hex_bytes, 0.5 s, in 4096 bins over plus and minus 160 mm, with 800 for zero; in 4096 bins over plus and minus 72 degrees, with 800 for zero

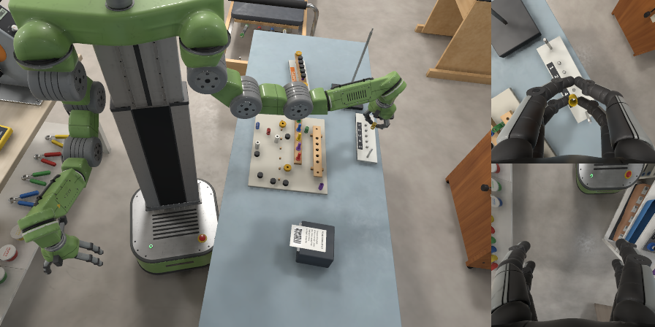R -470 1081 384, 0 100 0, 98 0 18, 126, tips 18 -74 147, 18 74 147, -18 74 147, -18 -74 147. L 560 1006 937, 22 94 27, 78 0 -63, 0, tips 18 8 146, 18 -5 146, -18 -14 146, -18 14 146. Base. Camera 1143, 4 82 58, 100 -5 0

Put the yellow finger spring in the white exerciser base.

7FE8057FF8008008000008008008008008008008008008008008008007C47FB8E6800800800FEC800800800800800800800800800800800800800800800
